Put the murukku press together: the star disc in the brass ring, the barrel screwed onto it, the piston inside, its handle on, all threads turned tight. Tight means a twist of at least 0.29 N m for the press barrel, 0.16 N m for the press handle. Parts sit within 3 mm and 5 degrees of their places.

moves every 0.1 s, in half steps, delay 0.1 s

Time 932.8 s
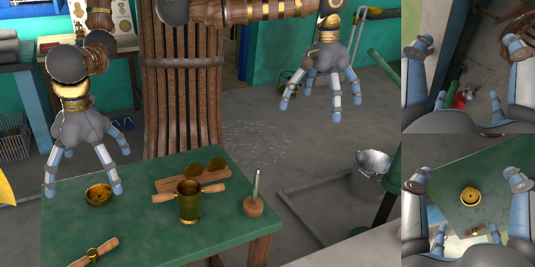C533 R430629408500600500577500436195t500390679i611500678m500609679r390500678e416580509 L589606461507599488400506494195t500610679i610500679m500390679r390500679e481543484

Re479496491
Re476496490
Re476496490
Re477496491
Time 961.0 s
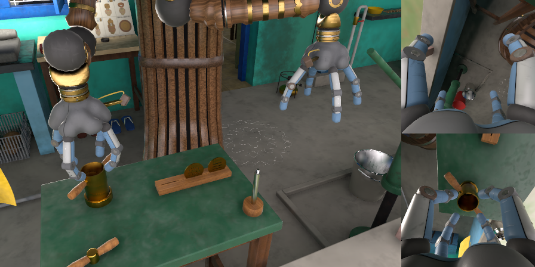C533 R432621405500600500481500402073t500454679i546500679m500547679r453500679e401576501 L589606461507599488400506494195t500610679i610500679m500390679r390500679e481543484

R500500500500398500500e465486484
R502500502500398500500
R502500502500398500500
R502500502500398500500
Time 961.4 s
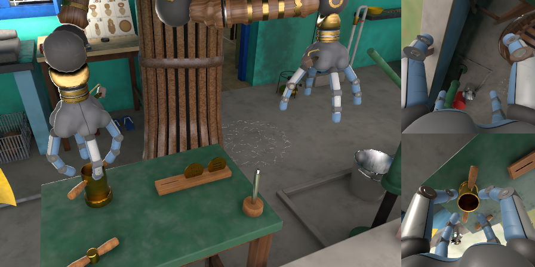C533 R432621405500600500564500423073t500454679i546500679m500547679r453500679e394573500 L589606461507599488400506494195t500610679i610500679m500390679r390500679e481543484

R500498502500398500500e454476477
R502498502502396500500
R500500502500396500500
R500500502500398498500
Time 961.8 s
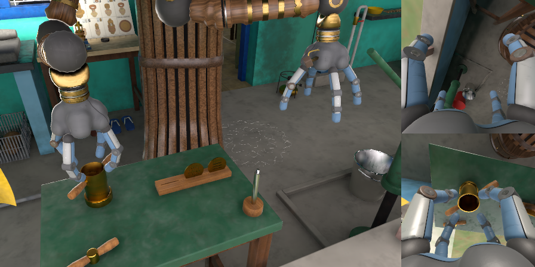C533 R432621405500600500598500482073t500454679i546500679m500547679r453500679e385569496 L589606461507599488400506494195t500610679i610500679m500390679r390500679e481543484

R502498502500398498500
R502498502500398500500
R502500502500398500500
R500500502500398500500e453452465
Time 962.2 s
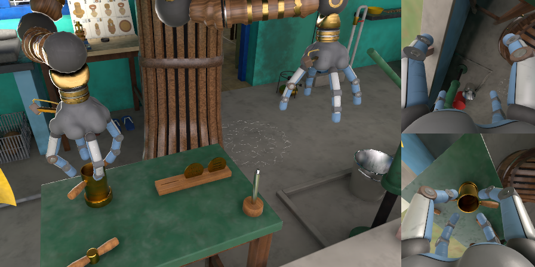C533 R432622405500600500575500566073t500454679i546500679m500547679r453500679e375562492 L589606461507599488400506494195t500610679i610500679m500390679r390500679e481543484

R500506502500414500500
R501520506500454498500
R502528509500506498500
R502520509500558500500
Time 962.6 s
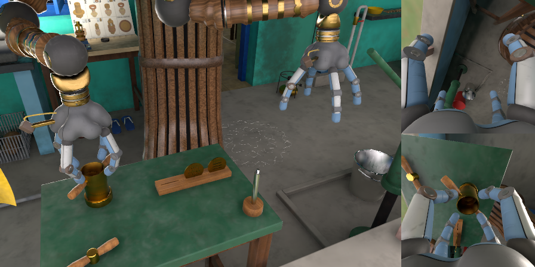C533 R432624405500600500525500597073t500454679i546500679m500547678r453500679e367555487 L589606461507599488400506494195t500610679i610500679m500390679r390500679e481543484

R503520507502594500500
R501520504502606498500m501501502
R502518502502608498500
R502518502502608498500
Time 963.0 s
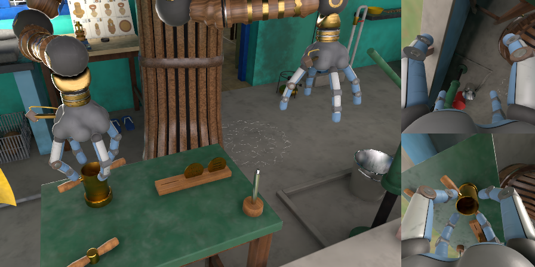C533 R432624406500600499575501567073t500453678i546500679m499547678r453500679e375563493 L589606461507599488400506494195t500610679i610500679m500390679r390500679e481543484

R501520504502608500500m501500502
R501520504502608500500t500499501m500500502
R501520504500608500500
R501520504500608500500e545522518
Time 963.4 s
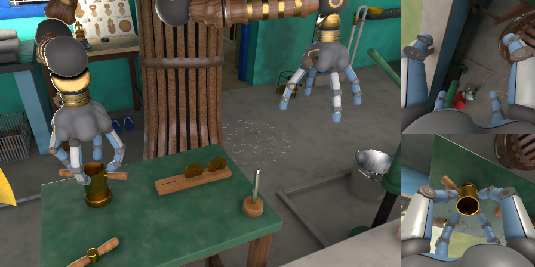C533 R432624405500600500600500491073t500454678i546500679m501547678r453500679e386570498 L589606461507599488400506494195t500610679i610500679m500390679r390500679e481543484

R499520504502608500500e540518515
R499520504502606500500t500498501m499499502e540518515
R499520504500606500500m498499502e538516515
R499520506500606502500m497499502e534512514
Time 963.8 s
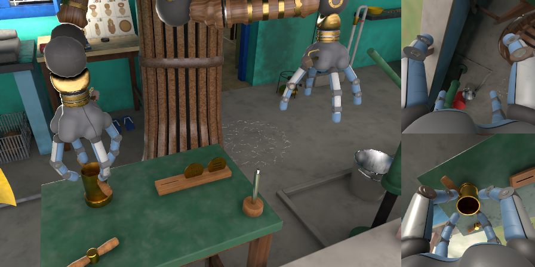C533 R432624405501600500563500422073t500454678i546500679m502547679r453500679e395574501 L589606461507599488400506494195t500610679i610500679m500390679r390500679e481543484

R499520506502604502500
R497520505502602500500m496500502
R496522507502596500500
R496524507502574500500
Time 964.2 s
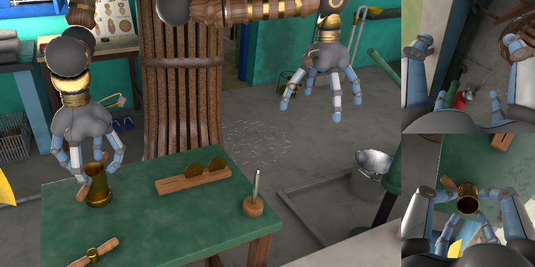C533 R432624405501600499490499401073t500453679i546500679m502546679r453500679e401576503 L589606461507599488400506494195t500610679i610500679m500390679r390500679e481543484

R496528509502550500500
R498530510504540501500t500499502m496501502
R498534510504544501500m495501501
R498534510504566501500m495502501
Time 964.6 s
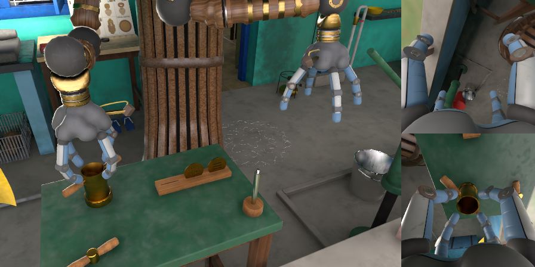C533 R432624405501600499449499414073t500453679i546500679m502546679r453500679e405577504 L589606461507599488400506494195t500610679i610500679m500390679r390500679e481543484

R497534512504586501500
R497534512502590500500e514508511
R497532512502584502500m494501502
R498532510503574503500t500498501
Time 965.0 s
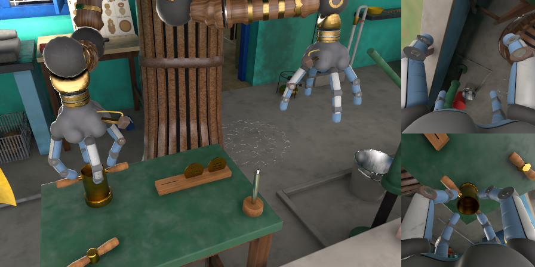C533 R432624405501600499411501455073t500454679i546500679m502547678r453500679e407578504 L589606461507599488400506494195t500610679i610500679m500390679r390500679e481543484

R498532508504566501500m492501502
R498532508502558502500m492502502
R500532508502552502500m491502503
R500532508502548500500t500500501m491503503
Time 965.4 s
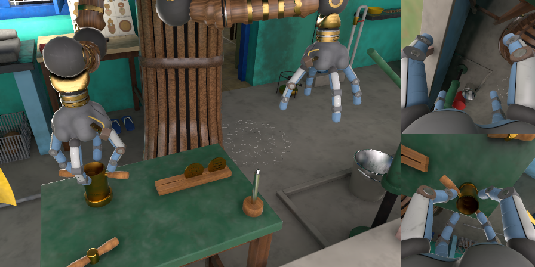C533 R432624405501600499400501501073t500452679i546500679m502546678r453500679e409578505 L589606461507599488400506494195t500610679i610500679m500390679r390500679e481543484

R498532508502540500500
R498532510502524502500m492504503
hold
Rt500501501
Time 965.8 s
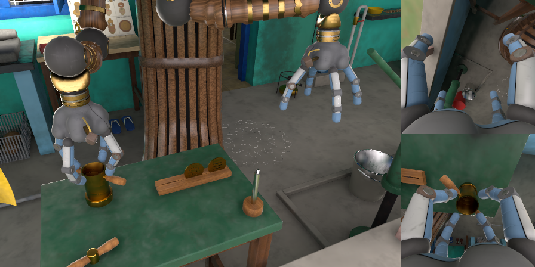C533 R432624405500600499403501525073t500452679i546500679m500545678r453500679e411578505 L589606461507599488400506494195t500610679i610500679m500390679r390500679e481543484

R498532508504506501500m492505503
hold
Rm492505503
R498526510t500499501i502500500m492508503r498500500
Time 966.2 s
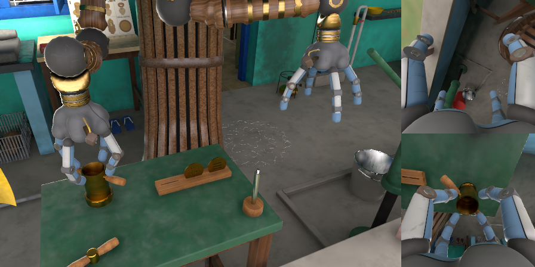C533 R432624405500600499403501525073t500453679i546500679m500545678r453500679e411578505 L589606461507599488400506494195t500610679i610500679m500390679r390500679e481543484

R501504506
R507480504t500498500i502500500m493509503
R528460502500500500500m496508502
R555452500500492500500m504500499
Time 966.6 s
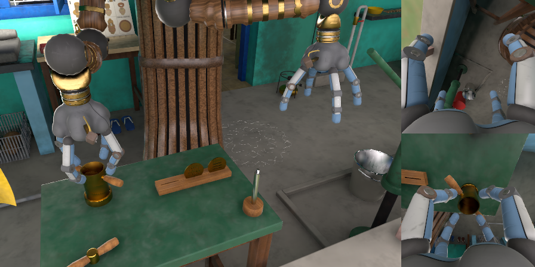C533 R434621405500600500404500526082t500451680i548500679m493553681r451500679e411578504 L589606461507599488400506494195t500610679i610500679m500390679r390500679e481543484

R584464498500480500500m506496498e507482459
R602478494500468500500m506495498e511478453
R608486493500464500500t500501500e519476451
R608488492500464500500e524476448
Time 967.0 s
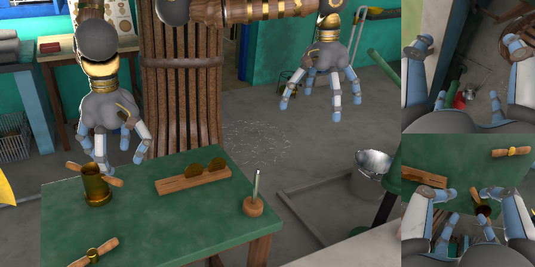C533 R450615404500600500401500511080t500451679i548500679m499550680r451500679e413575497 L589606461507599488400506494195t500610679i610500679m500390679r390500679e481543484

R608488492500462500500
R608486493500462498500
R608486493500462498500
R606488493498462498500
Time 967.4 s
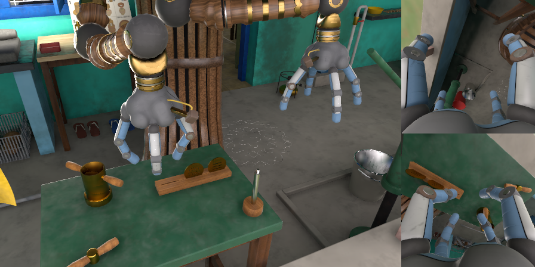C533 R477612401499600501402499479078t500452679i548500679m500549679r451500679e419569486 L589606461507599488400506494195t500610679i610500679m500390679r390500679e481543484

R606488493498464498500e540460448
R608486492498464498500e545454447
R608486492498462498500e553452448
R606488493500462498500
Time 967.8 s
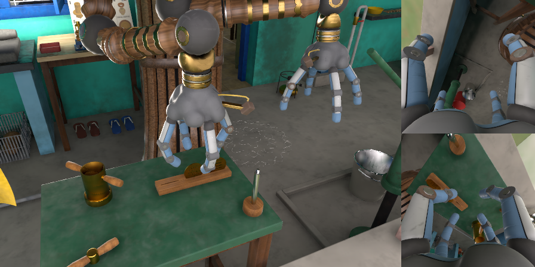C533 R501609399499600500412499452078t500452679i548500679m500549679r451500679e429561474 L589606461507599488400506494195t500610679i610500679m500390679r390500679e481543484

R604488493500464498500
R602488492499464496500
R592492494499468496500
R575500494498474498500e555452475
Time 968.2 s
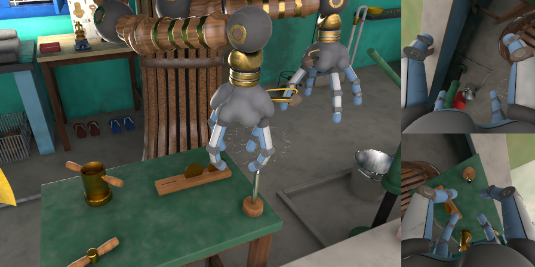C533 R524607397499600501429500429077t500452679i549500679m500549679r451500679e443549465 L589606461507599488400506494195t500610679i610500679m500390679r390500679e481543484

R552514497498478498500e536460477
R529520498498484498500e518472484
R511514498e506486491
hold
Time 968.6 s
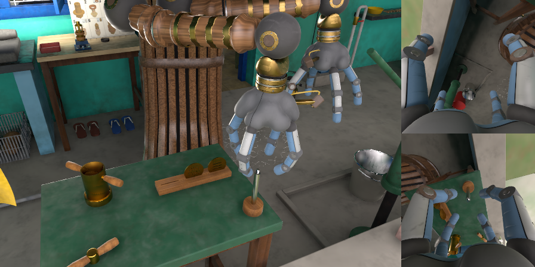C533 R535610396499600500440500420077t500452679i549500679m500549679r451500679e452541460 L589606461507599488400506494195t500610679i610500679m500390679r390500679e481543484

hold
hold
hold
hold
R496498501
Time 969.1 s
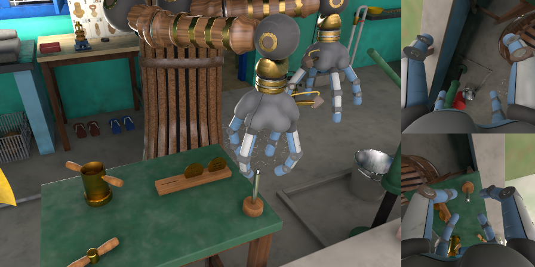C533 R535611396500600500440500420077t500452679i549500679m500549679r451500679e452541460 L589606461507599488400506494195t500610679i610500679m500390679r390500679e481543484

hold
hold
R496504501t500502500i499500500m500499500r501500500
R491526502t500507500i493500500m500493500r507500500
